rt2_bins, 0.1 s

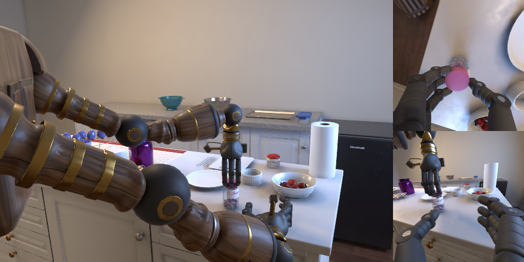R 721 90 102, 42 91 1, 91 -42 0, 75, tips 0 -48 145, 23 45 147, 0 46 147, -23 46 147. L 709 309 105, -2 -3 -100, 41 91 -3, 40, tips 0 26 145, 23 -22 146, 0 -31 147, -23 -18 145. Camera 284 -649 540, 29 93 -24, 95 -31 -3

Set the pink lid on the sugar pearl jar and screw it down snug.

0 128 127 128 128 128 128 102 128 128 128 128 128 128 128 128 128 128 128 128 128 128 128 128 128 128 205 128 128 128 128 128 128 128 128 128 128 128 128
